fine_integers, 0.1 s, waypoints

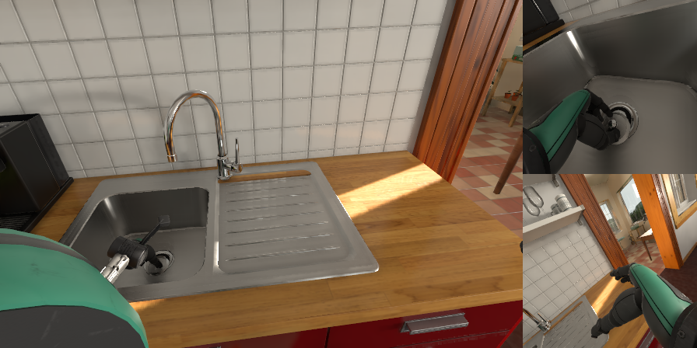R 491 -54 1187, 30 89 -33, 95 -25 18, 96, tips 15 -12 123, 21 106 124, 4 106 125, -13 107 122, -28 104 102. L 328 664 774, 35 -2 -94, -6 -100 0, 15, tips 15 -26 124, 15 -67 125, 6 -43 74, -10 -40 66, -21 -39 59. Camera 94 56 1406, 66 54 -52, 62 -79 -3
49142,-5446,118728,-16347,-14383,-13350,9600,1496,-1202,12307,2111,10564,12424,395,10632,12533,-1254,10667,12163,-2813,10435,10223,32776,66353,77424,30845,-891,5498,1481,1537,-2556,12399,1525,-6741,12524,620,-4333,7431,-985,-4022,6595,-2086,-3946,5913

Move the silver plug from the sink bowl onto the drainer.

49201,-5455,118666,-16346,-14377,-13366,9600,1492,-1200,12307,2112,10562,12425,393,10631,12533,-1256,10666,12164,-2815,10434,10224,32746,66368,77421,30844,-894,5496,1095,1529,-2811,12396,1521,-6482,12514,588,-4415,7421,-995,-4042,6634,-2092,-3946,5820
